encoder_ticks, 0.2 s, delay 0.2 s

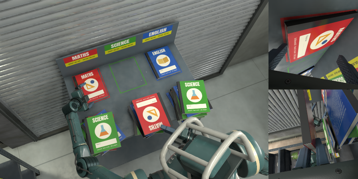R joints -20 36 -38 132 -34 -6 -43, 321 -27 1009, 71 71 -1, -1 -1 -100, 12. L joints 46 30 -29 54 77 -55 -107, 676 268 936, 56 -51 -65, 78 5 62, 110. Torso joints 484. Base. Camera -15 287 2302, 41 -18 -90, -37 -93 2
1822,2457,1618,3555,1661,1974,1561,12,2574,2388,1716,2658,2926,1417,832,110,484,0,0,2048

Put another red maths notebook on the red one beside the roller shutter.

1838,2459,1609,3565,1664,1964,1561,0,2574,2388,1716,2658,2927,1417,832,110,484,0,0,2048
